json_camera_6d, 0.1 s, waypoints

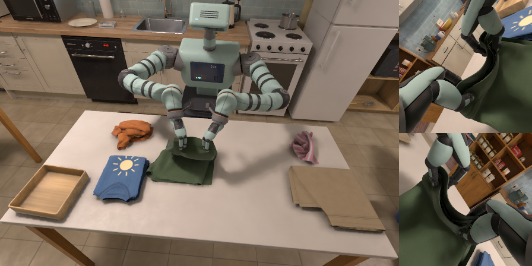R -70 49 845, -1 75 66, 24 64 -73, 0, tips 9 37 102, 17 47 105, 2 50 105. L 34 59 836, -6 75 66, 50 -56 66, 0, tips 16 -36 102, 17 -49 105, 3 -47 105. Base. Camera 1610, 2 -72 -70
{"right": {"position": [-0.070, 0.049, 0.845], "rotation": [0.970, -0.158, 0.187, 0.245, 0.643, -0.726], "gripper": 0.000, "thumb": [0.009, 0.037, 0.102], "index": [0.017, 0.047, 0.105], "middle": [0.002, 0.050, 0.105]}, "left": {"position": [0.034, 0.059, 0.836], "rotation": [-0.865, -0.368, 0.342, 0.499, -0.556, 0.665], "gripper": 0.000, "thumb": [0.016, -0.036, 0.102], "index": [0.017, -0.049, 0.105], "middle": [0.003, -0.047, 0.105]}, "base": [0.000, 0.000, 0.000]}

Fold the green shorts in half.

{"right": {"position": [-0.071, 0.047, 0.846], "rotation": [0.968, -0.157, 0.197, 0.251, 0.640, -0.726], "gripper": 0.000, "thumb": [0.017, 0.062, 0.088], "index": [0.016, 0.028, 0.095], "middle": [0.004, 0.037, 0.099]}, "left": {"position": [0.037, 0.058, 0.837], "rotation": [-0.861, -0.367, 0.352, 0.506, -0.549, 0.666], "gripper": 0.000, "thumb": [0.017, -0.061, 0.088], "index": [0.016, -0.028, 0.094], "middle": [0.004, -0.037, 0.099]}, "base": [0.011, 0.000, 0.000]}
